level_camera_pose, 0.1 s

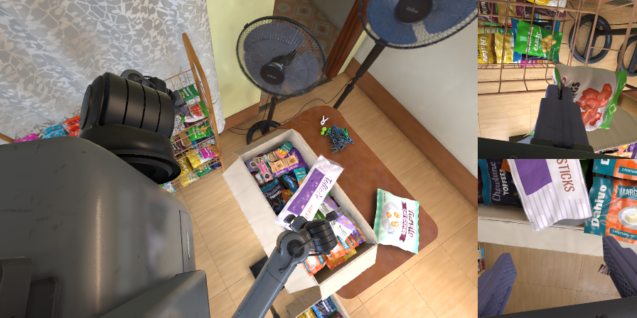R 212 788 35, 0 99 11, 71 8 -70, 94. L -246 786 537, 20 94 26, 89 -28 35, 2. Base. Camera 1119, 0 93 36, 100 0 0
R553697259500599511571508430094 L438696384520594526589472535002 B500500500

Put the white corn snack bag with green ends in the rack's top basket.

L431699394518594529585470543003
